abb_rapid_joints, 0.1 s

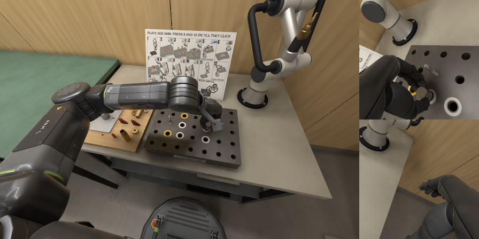R joints 65 114 -32 130 95 -70 37, 349 -422 241, 0 0 -100, 99 -17 0, 96, tips 15 -12 123, 21 106 124, 4 106 125, -13 107 122, -28 104 102. L joints 87 28 -79 118 56 -74 47, 449 -20 85, 1 1 -100, -73 68 0, 17, tips 15 -30 124, 24 -61 125, 6 -62 126, -10 -43 56, -22 -42 51. Torso joints 181. Base. Head 12 44. Camera 153 15 494, 58 15 -80, 20 -98 -4
T_ROB_R: MoveAbsJ [64.8,113.8,-32.4,129.7,94.9,-69.6,37.1], vmax, fine, tool0;
T_ROB_R: g_MoveTo 96.0;
T_ROB_R: Set_thumb [15.0,-12.0,123.1];
T_ROB_R: Set_index [21.1,105.6,124.2];
T_ROB_R: Set_middle [4.0,106.3,125.3];
T_ROB_R: Set_ring [-12.5,106.7,121.6];
T_ROB_R: Set_little [-28.1,104.4,102.2];
T_ROB_L: MoveAbsJ [87.2,28.2,-78.9,117.7,56.0,-73.5,46.5], vmax, fine, tool0;
T_ROB_L: g_MoveTo 16.6;
T_ROB_L: Set_thumb [15.4,-29.5,124.1];
T_ROB_L: Set_index [24.1,-60.5,125.2];
T_ROB_L: Set_middle [6.0,-61.8,125.6];
T_ROB_L: Set_ring [-10.1,-43.2,55.5];
T_ROB_L: Set_little [-21.9,-41.6,50.8];
Set_torso [181.5];
Set_base [0.0,0.0,0.0];
Set_head [12.0,44.0];

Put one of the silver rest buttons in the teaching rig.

T_ROB_R: Set_thumb [14.9,-12.0,123.1];
T_ROB_L: MoveAbsJ [86.6,28.2,-79.2,117.7,55.2,-73.1,46.6], vmax, fine, tool0;
T_ROB_L: g_MoveTo 1.6;
T_ROB_L: Set_thumb [16.4,-45.8,119.0];
T_ROB_L: Set_index [22.4,-52.4,122.4];
T_ROB_L: Set_middle [6.3,-52.5,121.4];
T_ROB_L: Set_ring [-10.2,-43.5,55.3];
T_ROB_L: Set_little [-21.5,-41.6,50.7];
